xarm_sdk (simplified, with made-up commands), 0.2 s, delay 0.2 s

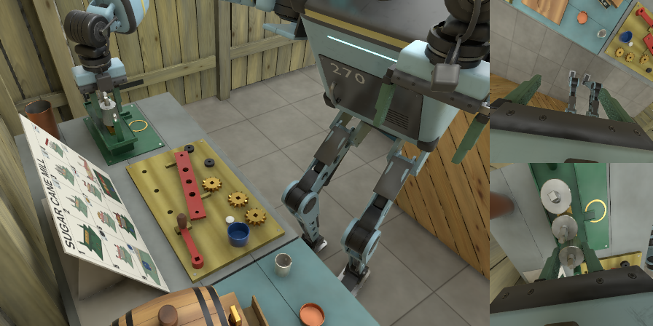R 528 -473 101, 1 0 -100, -97 25 0, 40. L 386 206 315, 0 0 -100, 0 -100 0, 110. Base. Camera 876 307 641, -55 -49 -67, -68 73 2
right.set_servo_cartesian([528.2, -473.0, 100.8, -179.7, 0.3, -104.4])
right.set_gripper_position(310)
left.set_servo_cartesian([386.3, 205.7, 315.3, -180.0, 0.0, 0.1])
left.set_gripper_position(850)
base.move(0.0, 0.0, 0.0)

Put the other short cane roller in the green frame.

right.set_servo_cartesian([528.0, -472.6, 88.6, -179.6, 0.3, -104.4])
right.set_gripper_position(1)
left.set_servo_cartesian([385.9, 206.0, 315.5, -180.0, 0.0, 0.1])
base.move(-0.1, 0.0, 0.0)
